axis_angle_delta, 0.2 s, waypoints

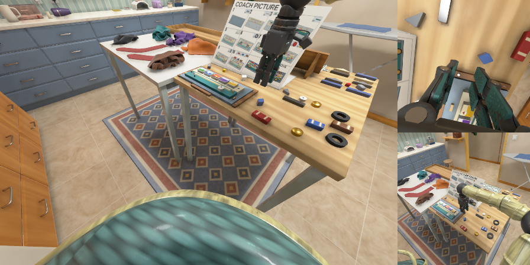R 655 -13 902, -1 1 -100, -90 43 1, 32. Base. Camera 110 30 1134, 62 25 -74, 38 -92 0

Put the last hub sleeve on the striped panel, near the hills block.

position: 1.9 -5.6 0.3; rotation: -0.28 -0.16 -0.95 1.6
base: 0.0 0.0 0.0
